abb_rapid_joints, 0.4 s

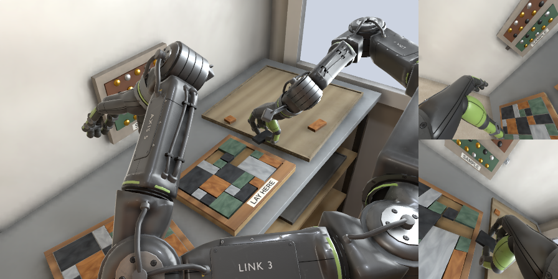R joints 90 43 -100 129 46 -91 103, 436 -146 50, 3 0 -100, 97 -25 3, 14, tips 18 27 107, 17 66 108, 6 45 63, -10 43 56, -22 42 51. L joints 95 49 -64 112 55 -104 44, 513 259 275, 14 30 -94, -99 0 -15, 96, tips 15 12 123, 21 -106 124, 4 -106 125, -13 -107 122, -28 -104 102. Torso joints 367. Base. Camera 45 570 701, 50 -60 -63, -80 -60 -5
T_ROB_R: MoveAbsJ [90.2,43.1,-99.6,129.1,46.1,-90.9,103.5], vmax, fine, tool0;
T_ROB_R: g_MoveTo 13.6;
T_ROB_R: Set_thumb [17.7,26.7,106.6];
T_ROB_R: Set_index [17.4,66.0,107.6];
T_ROB_R: Set_middle [6.2,44.6,62.7];
T_ROB_R: Set_ring [-9.9,42.9,55.9];
T_ROB_R: Set_little [-22.0,42.3,50.9];
T_ROB_L: MoveAbsJ [95.4,49.0,-64.1,111.6,55.2,-104.1,44.0], vmax, fine, tool0;
T_ROB_L: g_MoveTo 96.0;
T_ROB_L: Set_thumb [15.1,12.0,123.1];
T_ROB_L: Set_index [21.1,-105.6,124.2];
T_ROB_L: Set_middle [4.0,-106.2,125.3];
T_ROB_L: Set_ring [-12.5,-106.9,121.5];
T_ROB_L: Set_little [-28.1,-104.4,102.2];
Set_torso [367.1];
Set_base [0.0,0.0,0.0];

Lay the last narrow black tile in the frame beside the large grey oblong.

T_ROB_R: MoveAbsJ [90.2,35.2,-100.2,122.3,45.7,-83.3,96.9], vmax, fine, tool0;
T_ROB_R: g_MoveTo 0.0;
T_ROB_R: Set_thumb [18.1,33.9,103.2];
T_ROB_R: Set_index [18.8,57.7,104.4];
T_ROB_R: Set_middle [6.2,44.6,62.6];
T_ROB_R: Set_ring [-10.0,43.1,55.8];
T_ROB_R: Set_little [-21.6,42.3,50.8];
T_ROB_L: MoveAbsJ [95.7,48.9,-63.9,111.4,55.4,-104.3,43.8], vmax, fine, tool0;
Set_torso [364.6];
Set_base [0.1,0.2,0.0];
